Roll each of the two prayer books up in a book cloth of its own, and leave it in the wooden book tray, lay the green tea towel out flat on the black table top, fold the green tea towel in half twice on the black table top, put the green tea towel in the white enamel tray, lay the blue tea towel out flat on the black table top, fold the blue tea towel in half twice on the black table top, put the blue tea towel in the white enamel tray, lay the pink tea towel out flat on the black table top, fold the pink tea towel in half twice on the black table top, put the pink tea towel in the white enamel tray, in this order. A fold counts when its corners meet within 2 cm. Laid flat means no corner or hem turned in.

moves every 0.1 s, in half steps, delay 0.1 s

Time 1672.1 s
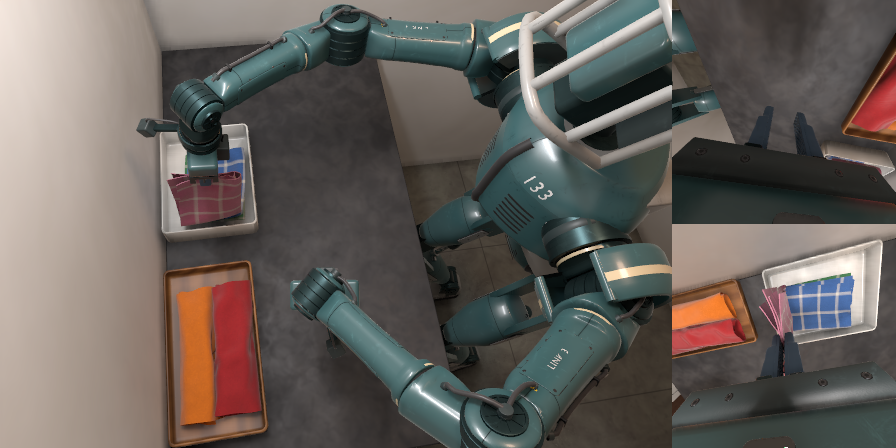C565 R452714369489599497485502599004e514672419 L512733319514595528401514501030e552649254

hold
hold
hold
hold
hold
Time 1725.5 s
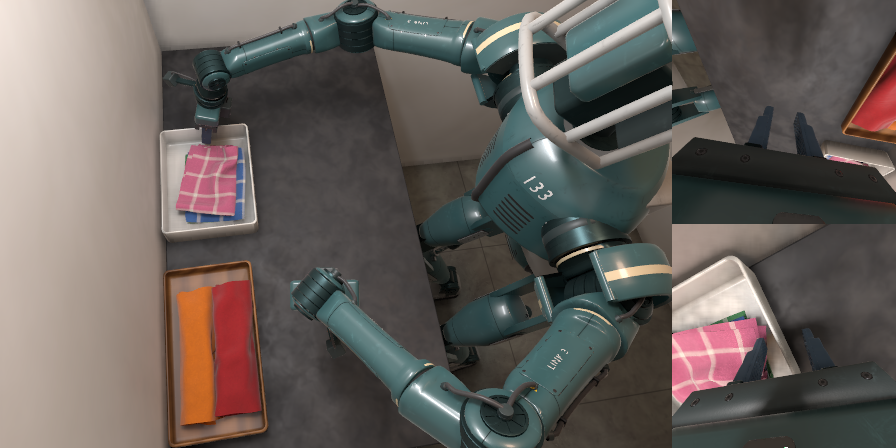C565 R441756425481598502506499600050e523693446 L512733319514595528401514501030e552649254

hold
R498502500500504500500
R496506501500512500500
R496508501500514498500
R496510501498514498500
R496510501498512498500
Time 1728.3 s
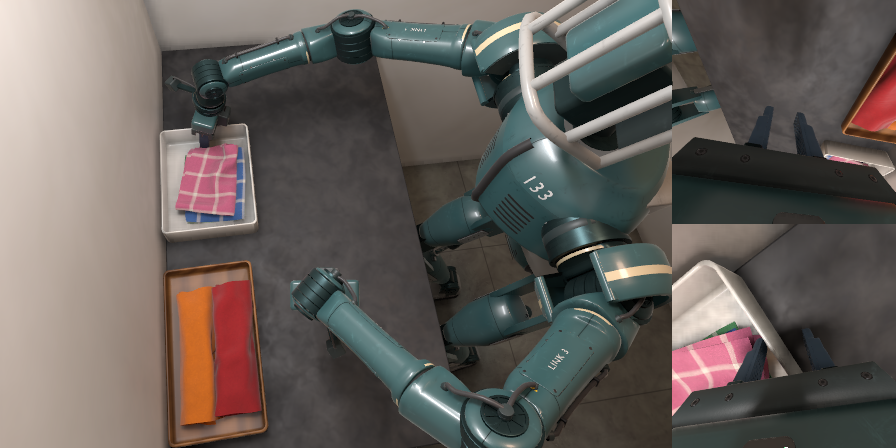C565 R440762425482598503518500598050e522696441 L512733319514595528401514501030e552649254

hold
R498502500
R496504501
R494502501
R494502501
R494502501
R496502501
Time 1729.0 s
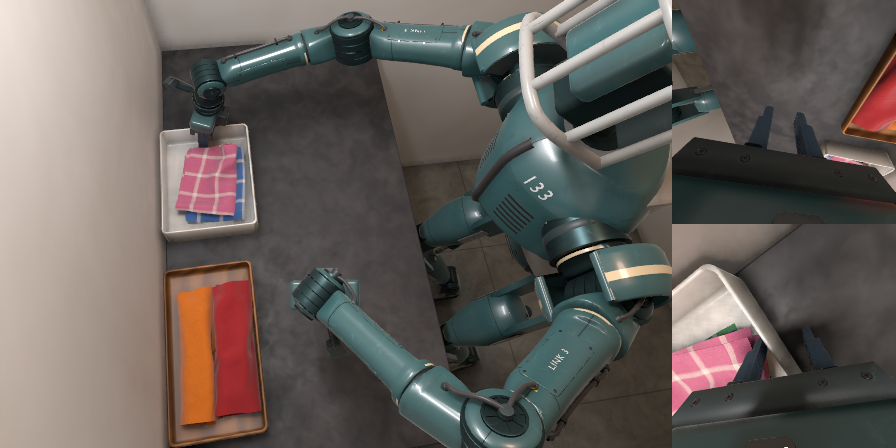C565 R439762425482598503518500598050e521696439 L512733319514595528401514501030e552649254

R496502499
R494502501
R494502501
R494502501
hold
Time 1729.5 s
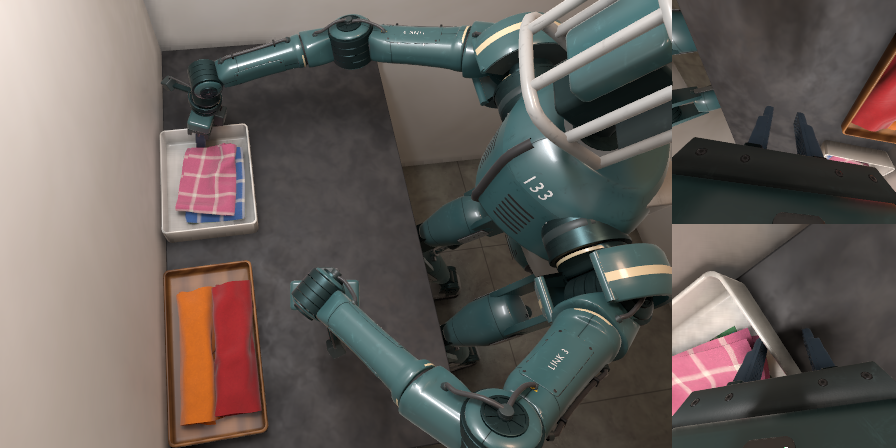C565 R438762425482598503518500598050e520696437 L512733319514595528401514501030e552649254

R496502499
R494502501
R494502501
hold
hold
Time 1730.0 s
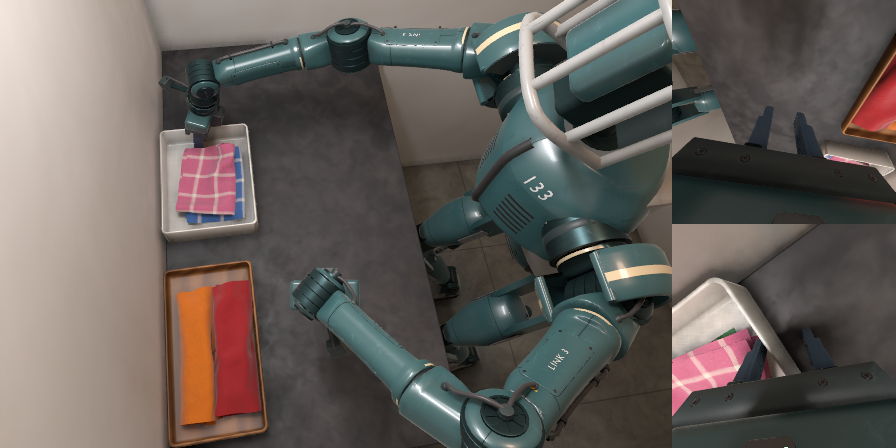C565 R437762425482598503518501598050e519695435 L512733319514595528401514501030e552649254

hold
R498502500
R496502501
R494502499
R494500499
R494500501
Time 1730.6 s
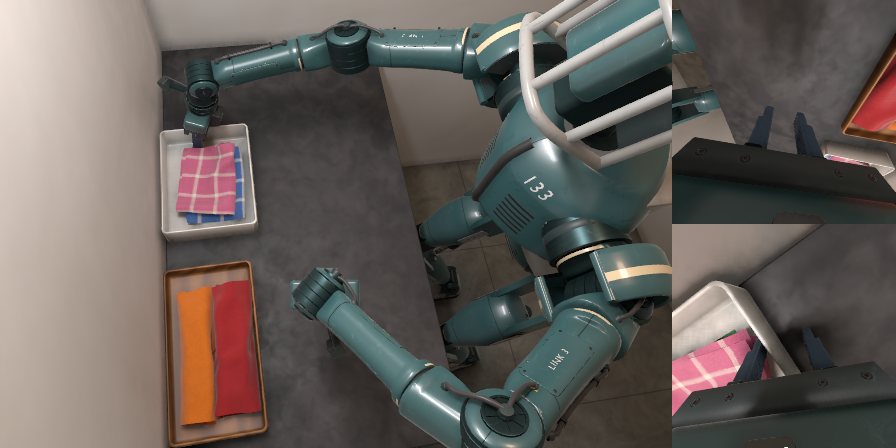C565 R436762425482598503518500598050e519695433 L512733319514595528401514501030e552649254

R494502501
R494502499
R496500499
hold
hold
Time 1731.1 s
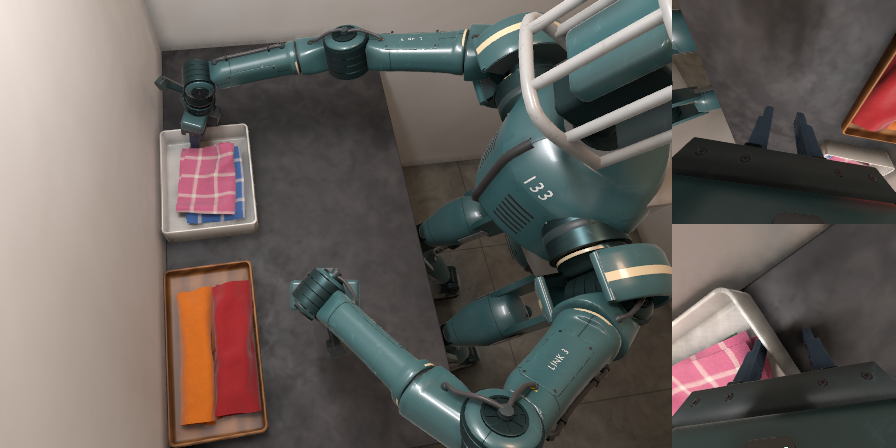C565 R435762425482598503518500598050e518695430 L512733319514595528401514501030e552649254

hold
R498498502
R498496502
R498492502
R500488502
R500482502
R502478502
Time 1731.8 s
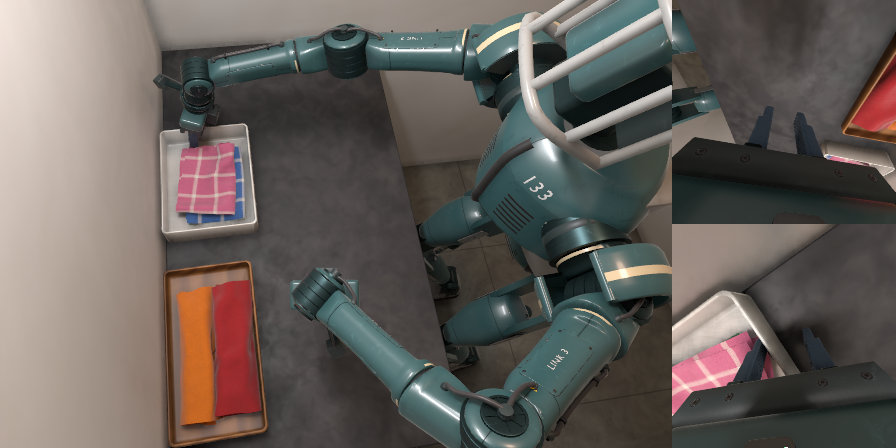C565 R434760425482598503518500598050e518694431 L512733319514595528401514501030e552649254

R502470502
R502464502
R504462501
R506462501
R506464503
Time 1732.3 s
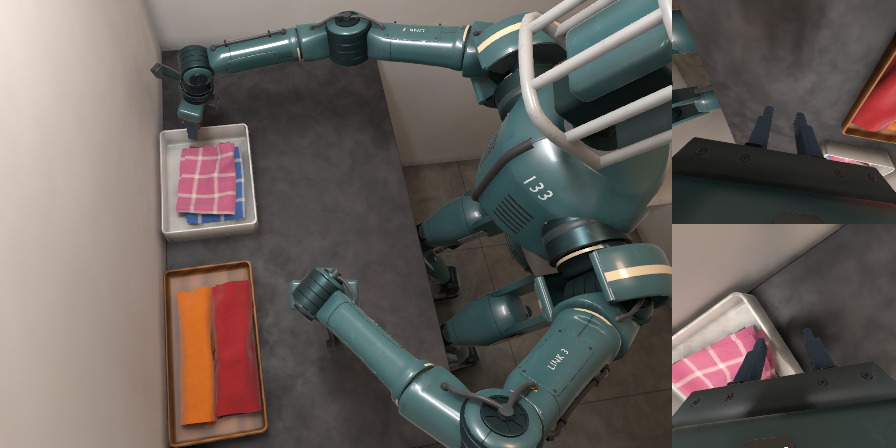C565 R436750426482598503518500598050e519690438 L512733319514595528401514501030e552649254

R506468503
R507474509
R510478515
R511482519
R508486515
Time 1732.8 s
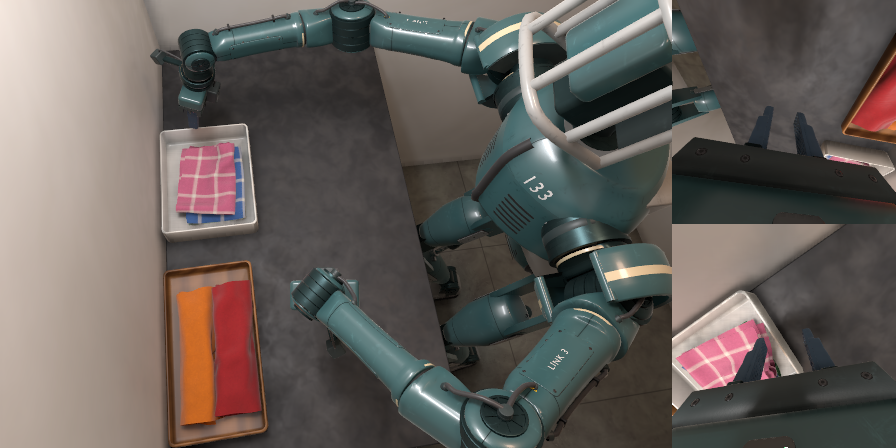C565 R438743428482598503518500598050e521688444 L512733319514595528401514501030e552649254

R503492510
hold
hold
hold
R495502495501496504500
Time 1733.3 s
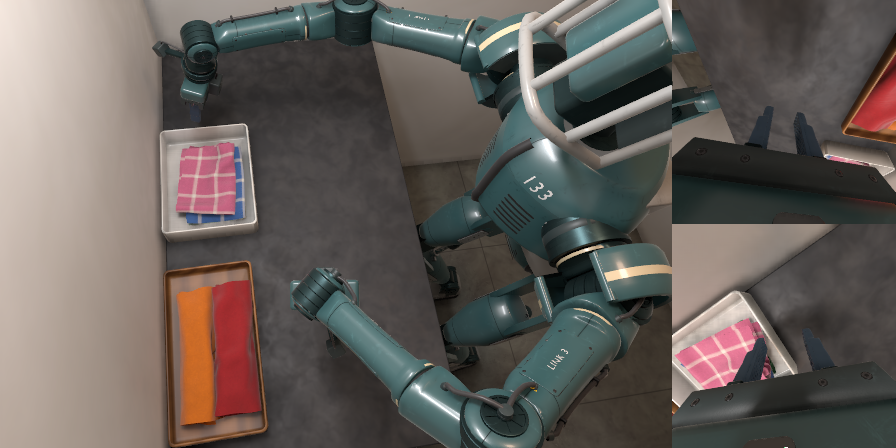C565 R438742430482598503518500598050e521687445 L512733319514595528401514501030e552649254

R488504487503492510500
R482506484504490514500
R479508483504488514500
R477510481506486513500
R477510479506488513500
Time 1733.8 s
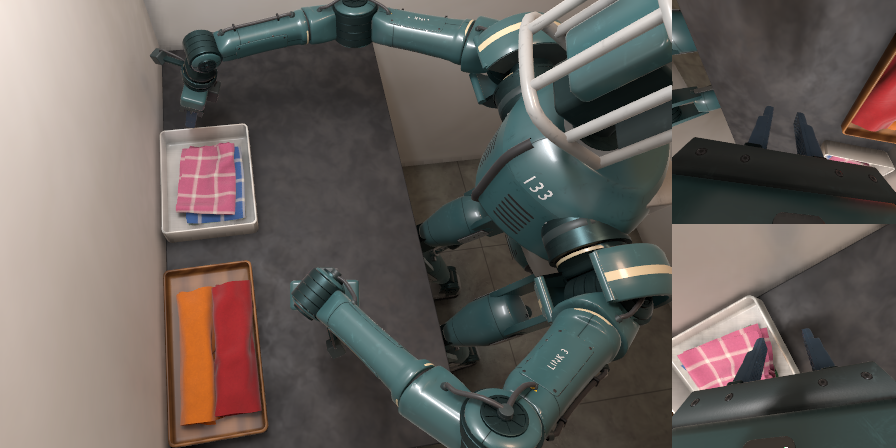C565 R433744425470595505507497600050e521689445 L512733319514595528401514501030e552649254

R477510483504492512500
R482512486503494508500
R485520492503496504500
R487528496500498502500
R490534497
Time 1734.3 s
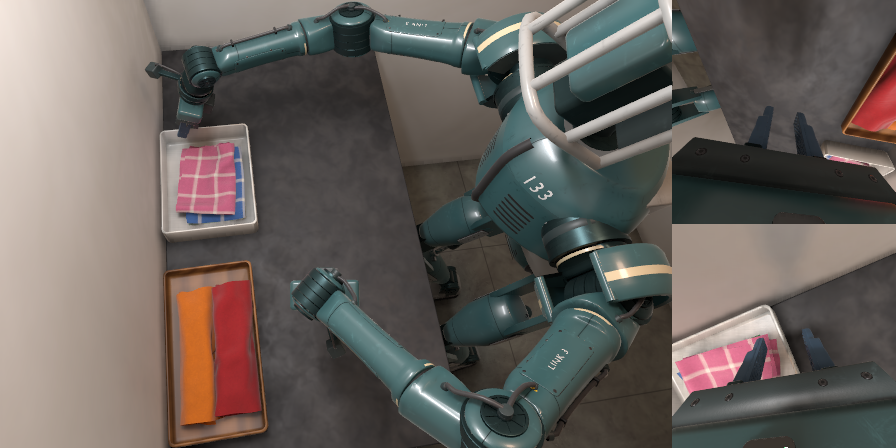C565 R429748423465594505503496600050e520692440 L512733319514595528401514501030e552649254

R492538497
R492534497
R494526499
R498514498
hold
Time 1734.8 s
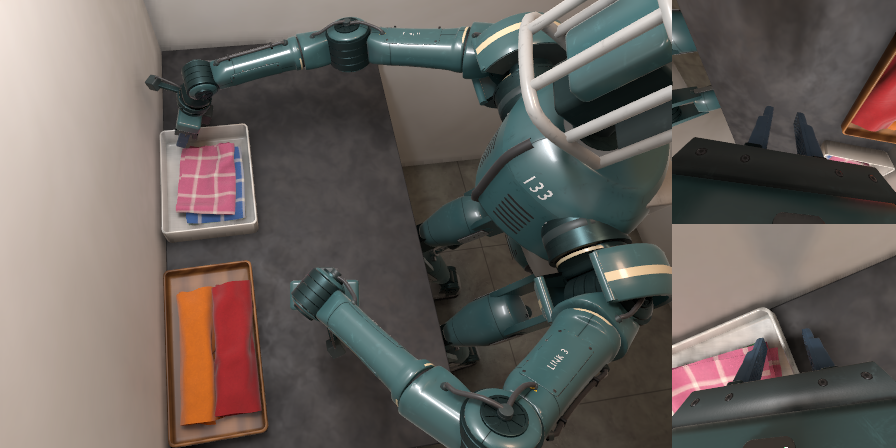C565 R427756422465593505503496600050e519695435 L512733319514595528401514501030e552649254

hold
hold
R498502500
R496506499
R496508499
R498510498
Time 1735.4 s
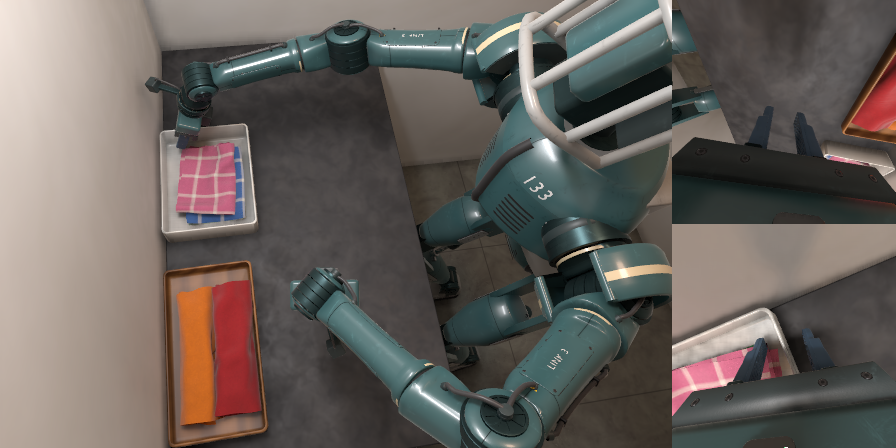C565 R426758422465593505504496600050e519695433 L512733319514595528401514501030e552649254

R500510500
R500508500
R500508500
R500510500
R500510500
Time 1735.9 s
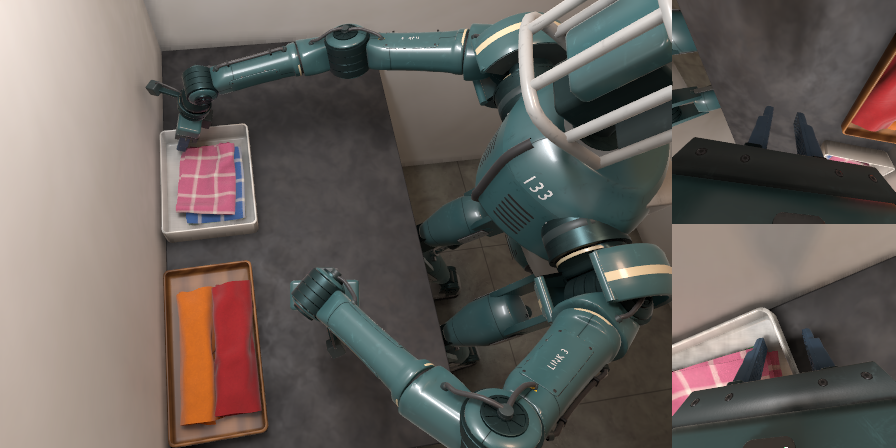C565 R426760422465593505503496600050e519696431 L512733319514595528401514501030e552649254

R500508500
R500508500
R500508500
R500508500
R500500500
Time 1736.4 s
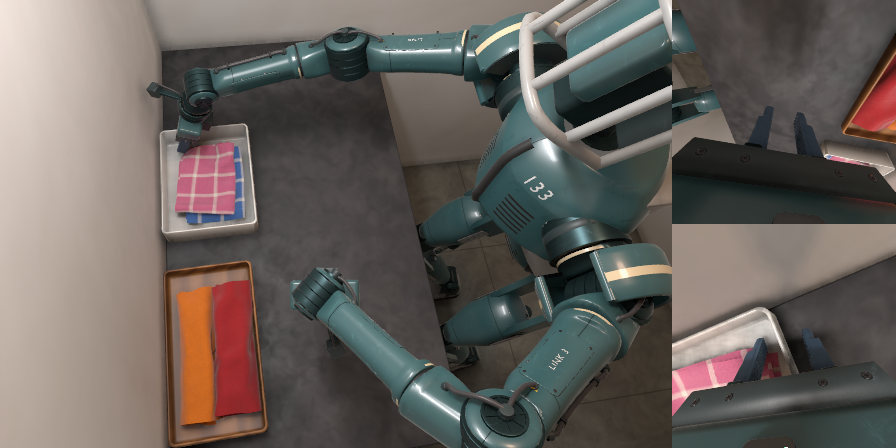C565 R426761422464593505504496600050e519696430 L512733319514595528401514501030e552649254

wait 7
R500502500
R500504500
hold
hold
hold
R500504502
R501504504
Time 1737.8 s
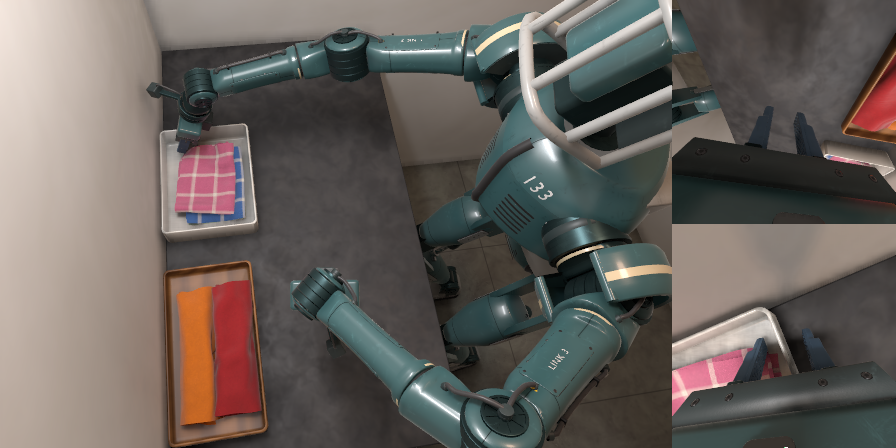C565 R426761422465593505503496600050e518696430 L512733319514595528401514501030e552649254

R503504506
hold
R501504506
R501504506
R503502506
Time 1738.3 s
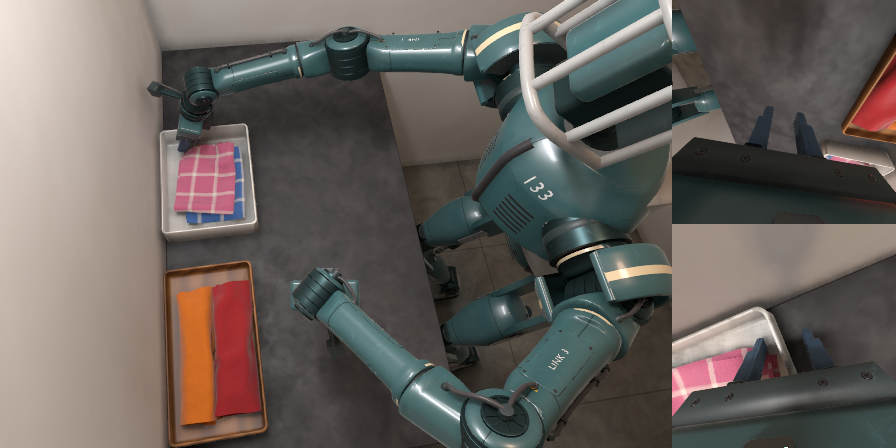C565 R426761423465593504503497600050e519697431 L512733319514595528401514501030e552649254

R503502508
hold
R501504504
R501504504
hold
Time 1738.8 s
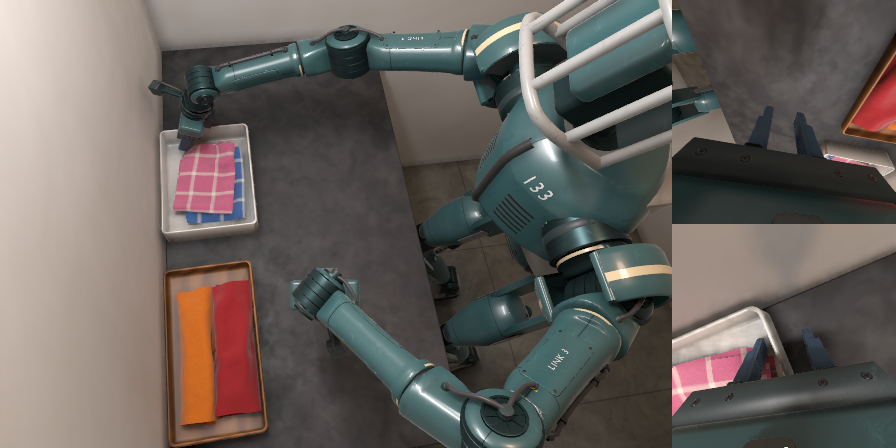C565 R427761424465593505504496600050e519697432 L512733319514595528401514501030e552649254

hold
R500502502
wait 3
R500500502
R500496502
R500492500502500500500
R498488500
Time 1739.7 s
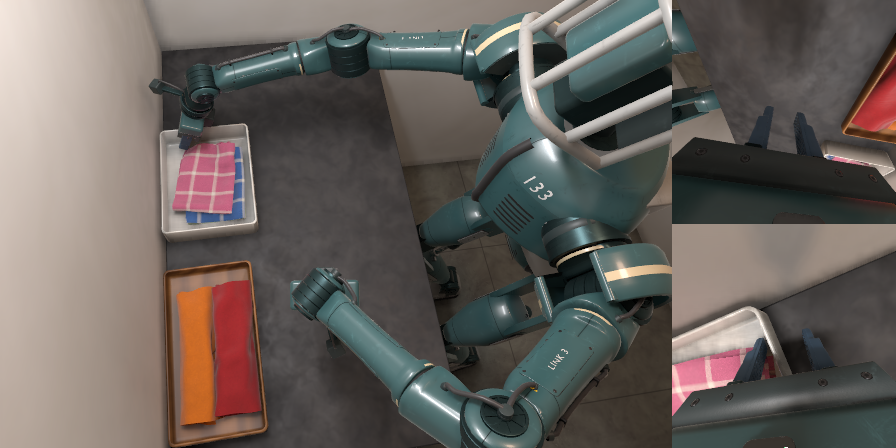C565 R427761425465594505503496600050e519697433 L512733319514595528401514501030e552649254

R498488500
R500486502
R502482502
R502476502
R502472500
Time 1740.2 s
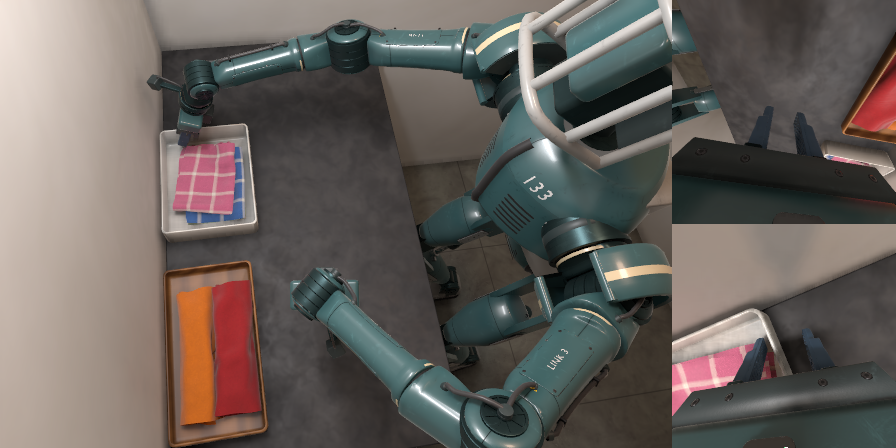C565 R427757425465593506504495600050e519695436 L512733319514595528401514501030e552649254

R504468501
R506466503
R508466503
R509470505
R511474505
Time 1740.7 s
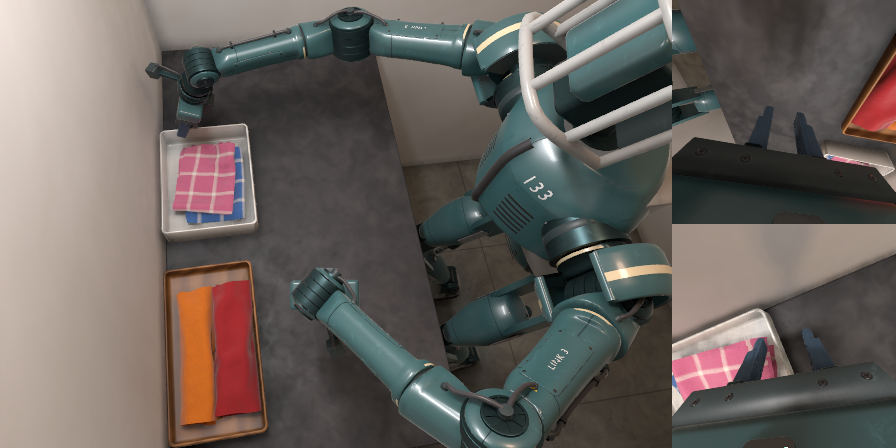C565 R429748425465593505503496600050e521692442 L512733319514595528401514501030e552649254

R513478508500502498500
R518482512497504496500
R521486517495504495500
R523488521495506493500
R521490517495506493500
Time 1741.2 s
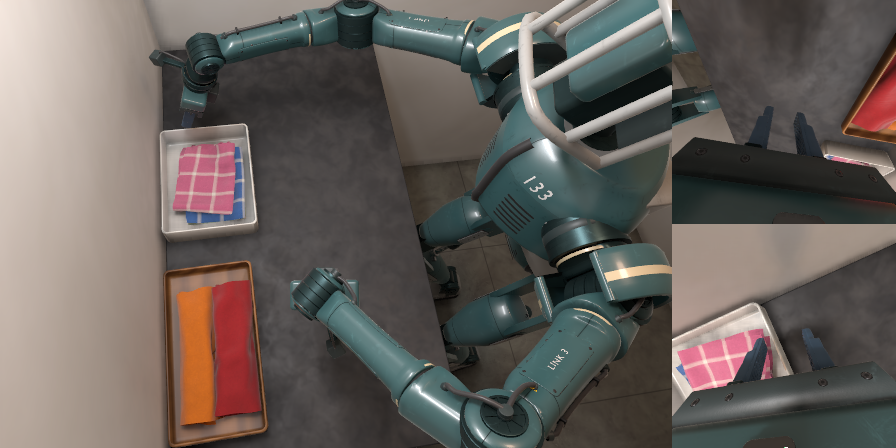C565 R434742430468595504507498600050e523690448 L512733319514595528401514501030e552649254

R514492514497506492500
R507496507
hold
hold
hold
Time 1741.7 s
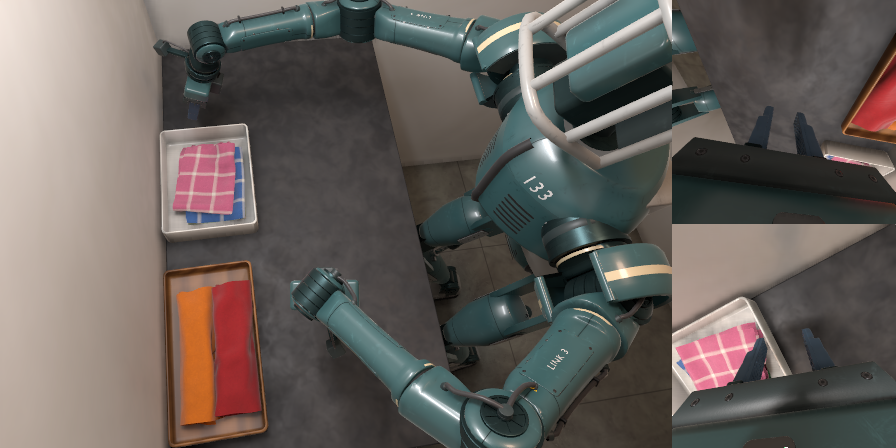C565 R436741431472596504509499600050e524690449 L512733319514595528401514501030e552649254

R499506496498496502500
R497510490498492502500
R494512487499488504500
R492514483499486506500
R492518487499488504500
R490522489498492502500
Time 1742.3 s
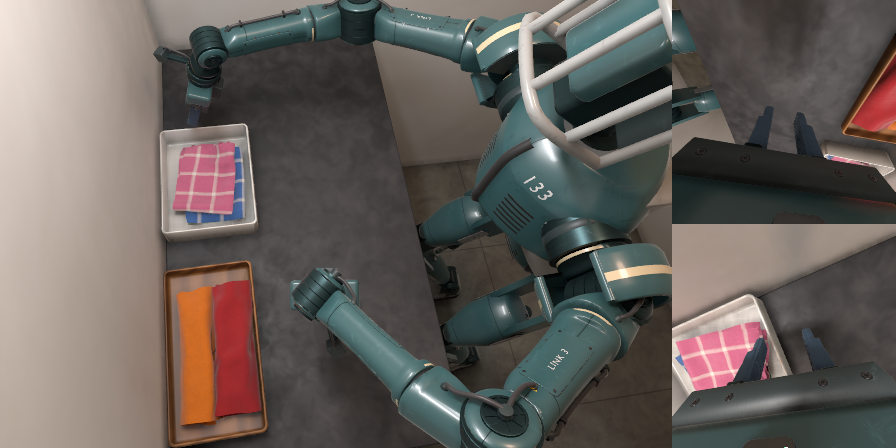C565 R434744428468595500500500600050e524692449 L512733319514595528401514501030e552649254

R491526491
R491532495
R492538499
R492542497500498500500
R492536499
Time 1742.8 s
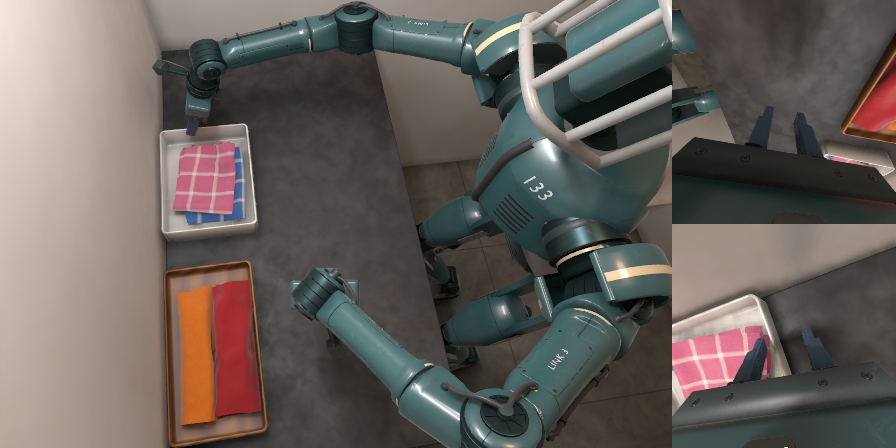C565 R432754427468595498497501600050e522696444 L512733319514595528401514501030e552649254

R496528499
R498516500
hold
hold
hold
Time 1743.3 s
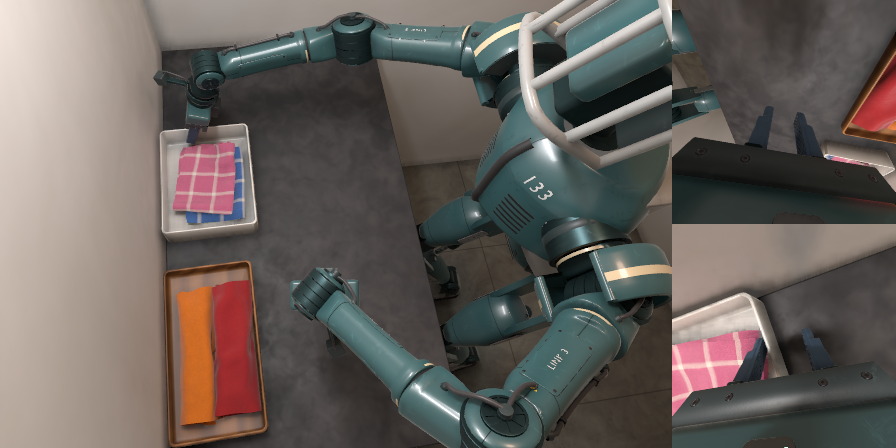C565 R431758427468595498497501600050e522697441 L512733319514595528401514501030e552649254

R498500500
R496504499500502502500
R496508499
R498510500
R498508500
R500508500
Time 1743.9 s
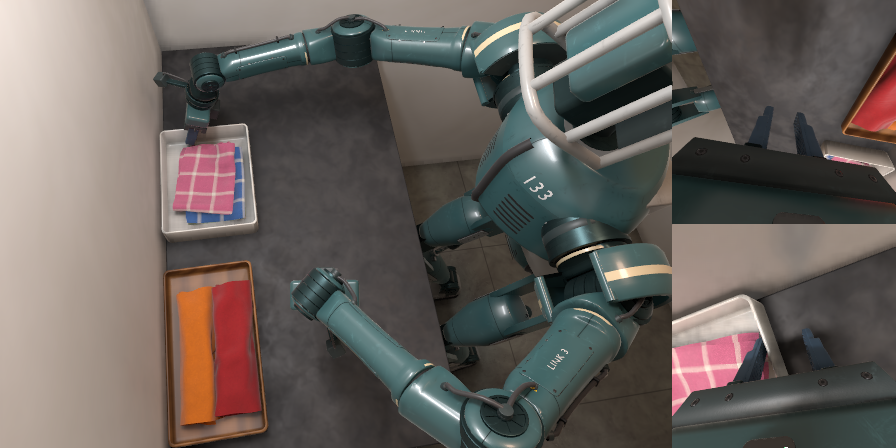C565 R430760427467594499498501600050e522698440 L512733319514595528401514501030e552649254

R500508500
R500508500
R500508498
R500508500
R500506500
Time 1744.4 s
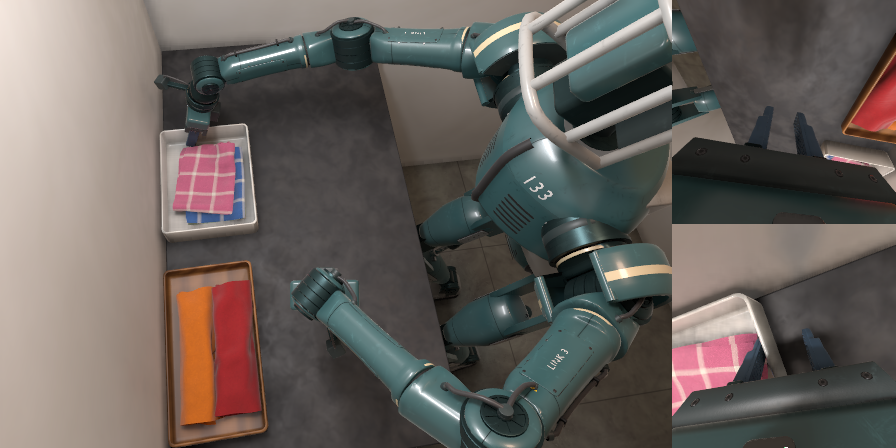C565 R430762426467594498498501600050e522699439 L512733319514595528401514501030e552649254

R500500500
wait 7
R500502500
hold
R500504500
hold
hold
R498504500
hold
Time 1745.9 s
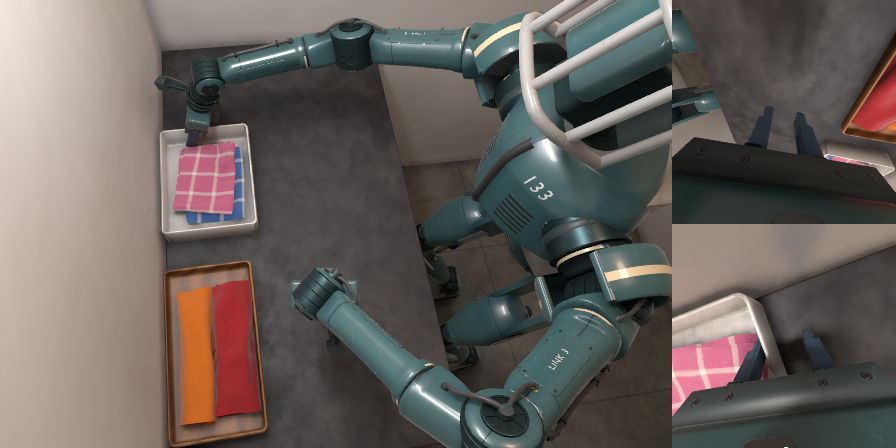C565 R430762426467594498498501600050e521699438 L512733319514595528401514501030e552649254

R496502501
R496502501
R496502499
R496502499
R496502499
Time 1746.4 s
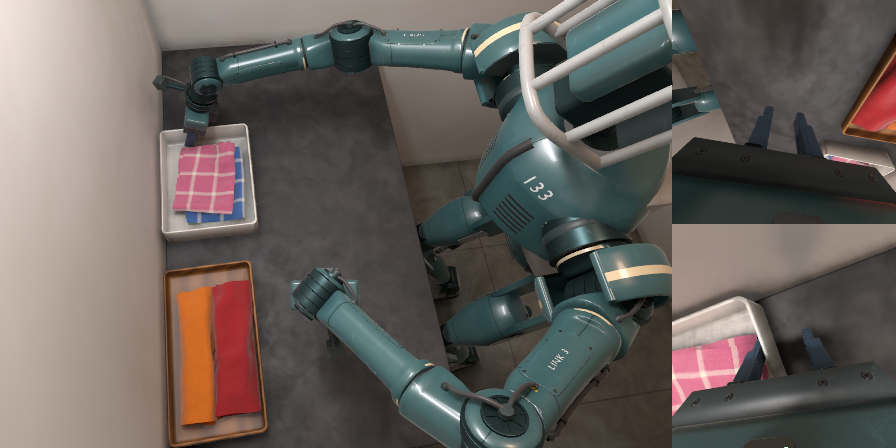C565 R429762426467594498498501600050e521698437 L512733319514595528401514501030e552649254

R496502501
R496500501
R496500499
R494502499
hold
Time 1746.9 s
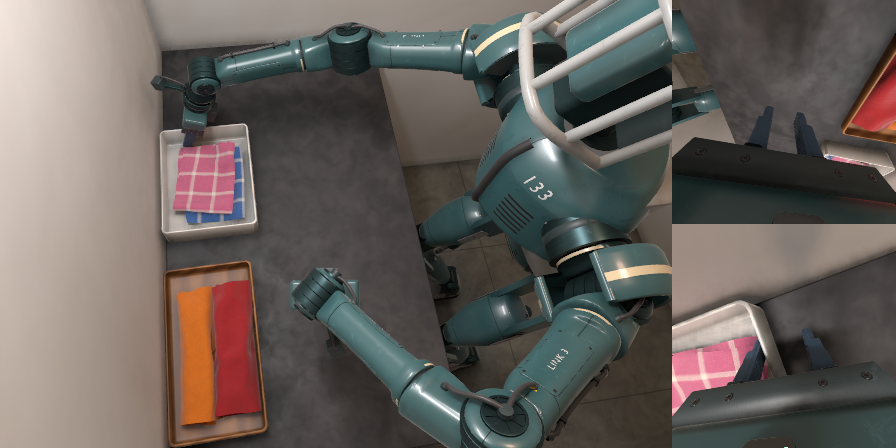C565 R428762426467594498498501600050e520698434 L512733319514595528401514501030e552649254

R498500500
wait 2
R500498500
R500494500
R500492502
R500490502502498500500
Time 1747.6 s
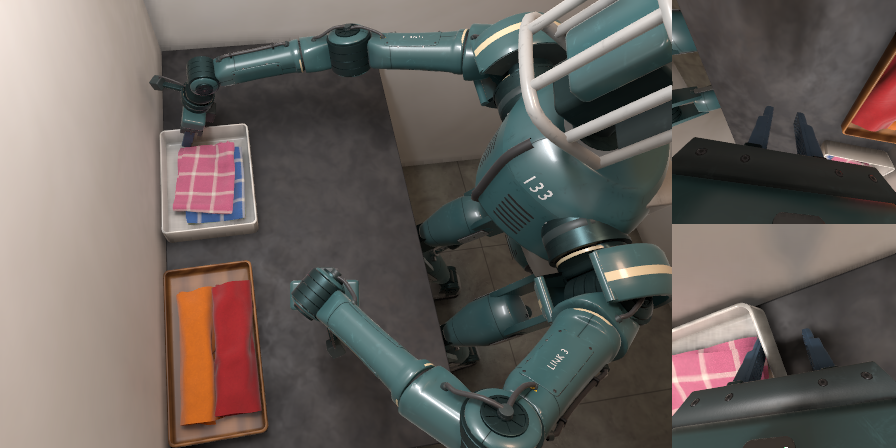C565 R428761426467594498498501600050e520697435 L512733319514595528401514501030e552649254

R500488502
R500486500
R500480500
R502476502
R504470501
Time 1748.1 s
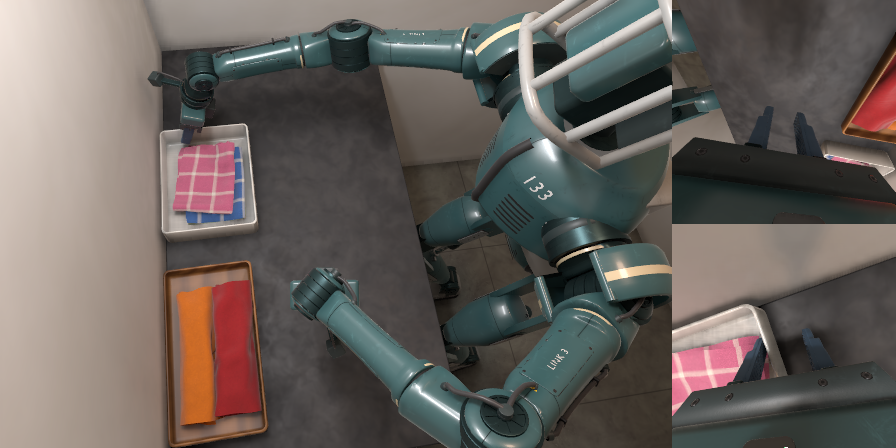C565 R428757426467594499497500600050e520696437 L512733319514595528401514501030e552649254

R504466501
R506464503
R506466503
R508470503
R508472503500500498500
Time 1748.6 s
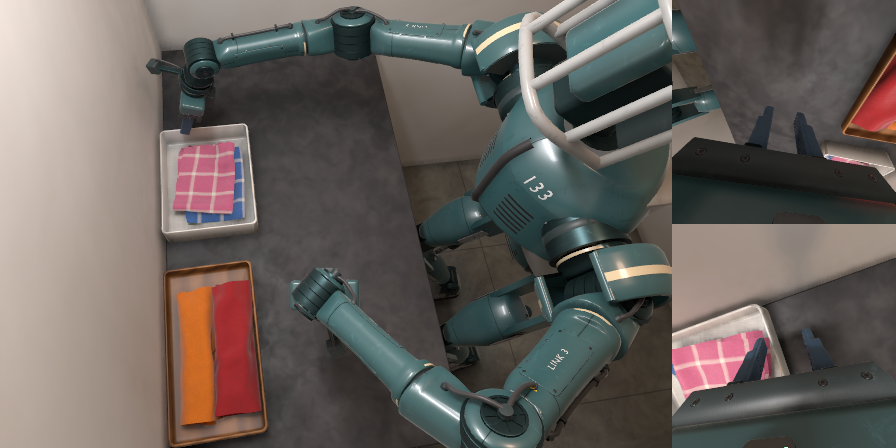C565 R430748427467594499497500600050e521693443 L512733319514595528401514501030e552649254

R511476507499504496500
R515480510499508496500
R518484514501510494500
R519486518501514490500
R518490514501514490500
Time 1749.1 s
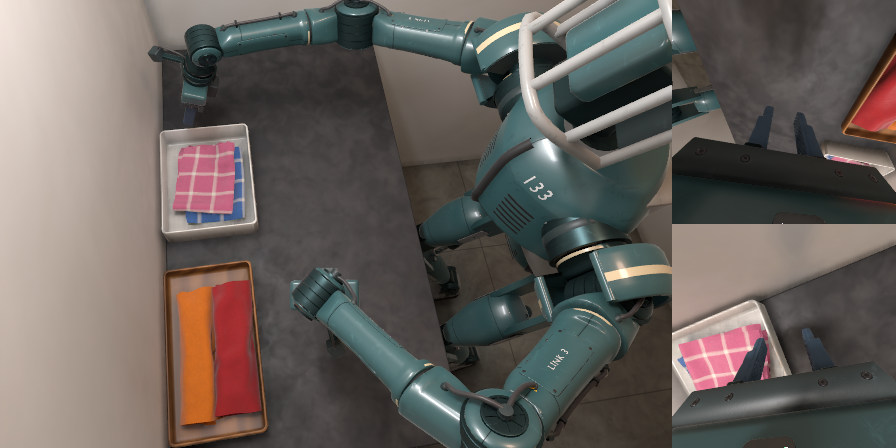C565 R434742430471596501503500600050e522691446 L512733319514595528401514501030e552649254

R514492510501510494500
R507496507
hold
hold
hold
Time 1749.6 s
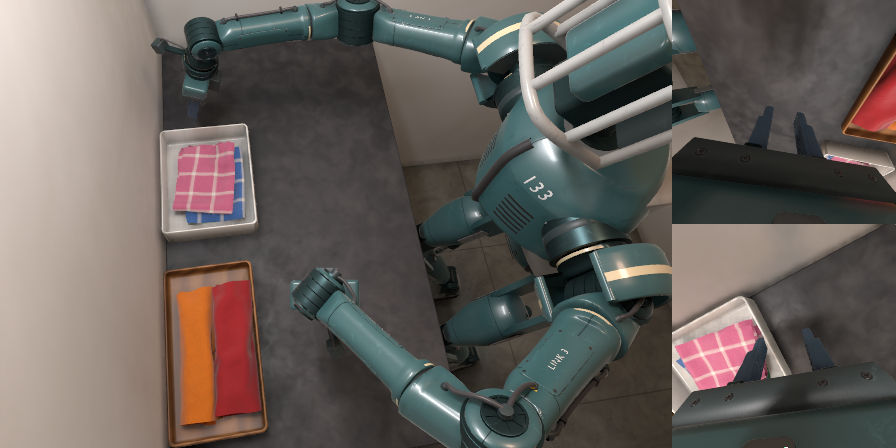C565 R436740432475597503509499600050e523690447 L512733319514595528401514501030e552649254

R514494500500500498504 L503496495500500500505
R529488502499500496510 L507494491500500500514
R539484507499500494500 L509490489
R545484508499498494507e522492541 L510488486500500500513
R553482507499498492500 L512488482
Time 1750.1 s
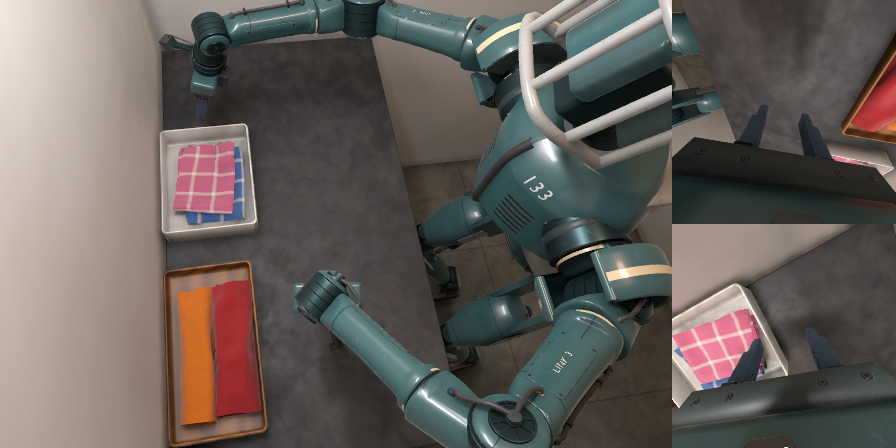C565 R444737433478598503508499600067e527690455 L514731317514595528401514501053e555648252

R560478508499498492509 L513486480500500500513
R562474508499498492500 L513484480
R566474509499498490510 L515484480500500500515
R568474509499498490500 L515484478e523504477
R568474509499498490509 L515484478500500500515e524514472
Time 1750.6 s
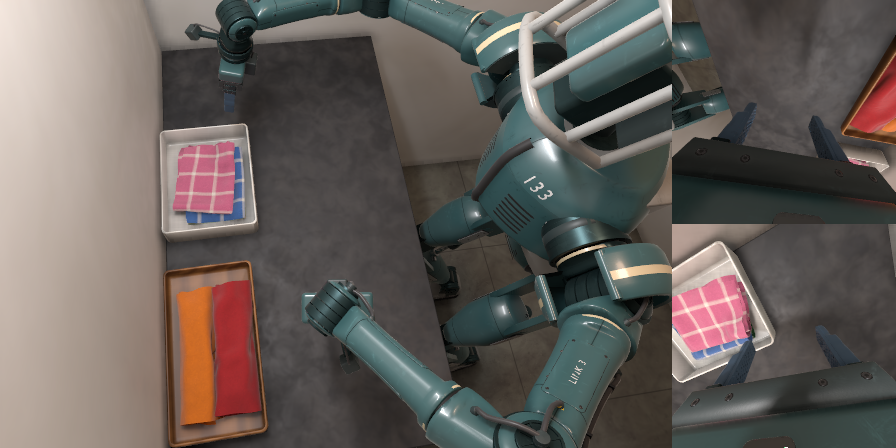C565 R461731435485599502506499600086e536688467 L518727311513595528401514501078e561647246

R566474509497498490500 L513484480e523510477
R564474509497498490507 L513484480500500498512e522504481
R562474510499498490500 L514484482e520498485
R558478508499498492506 L514486482500500500508
R551480507499498492500 L512488482
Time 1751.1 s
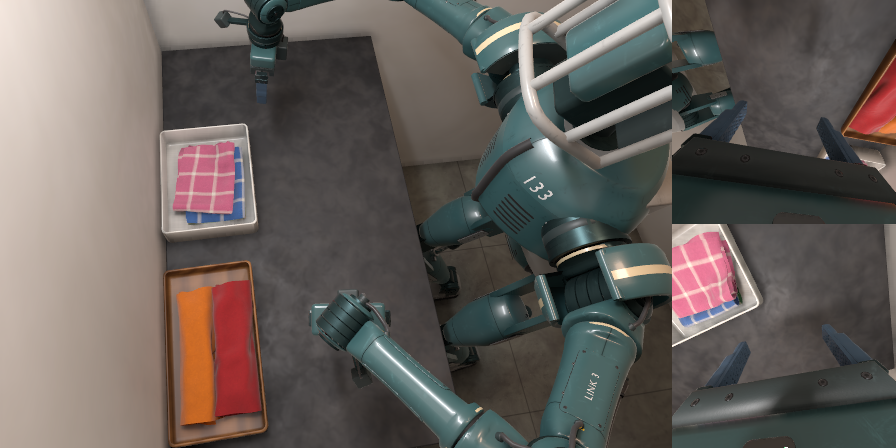C565 R480723438493600500504500600107e545685476 L522722306513595528401514501106e567649241

R545482506499498492503 L510490485498500500504
R533486504 L507492489
R525490505499498496500 L505494493
R514496502
hold
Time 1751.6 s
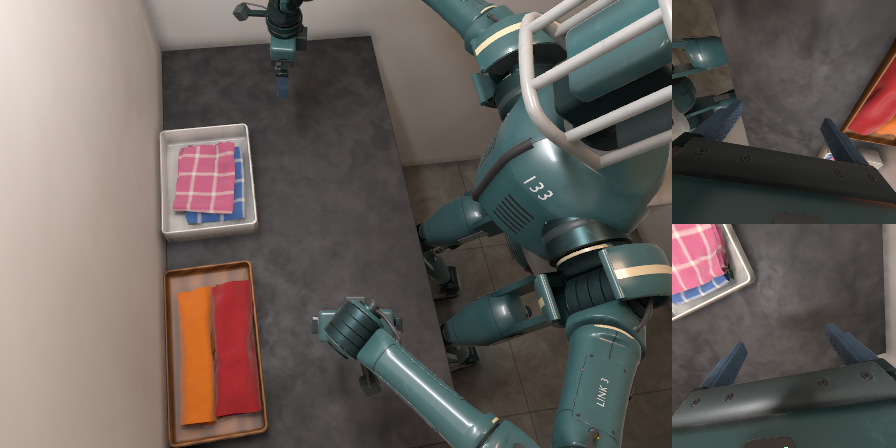C565 R487720439497600500502500600110e549683479 L524720303513595528401514501110e570648239

L500500500
hold
hold
hold
hold
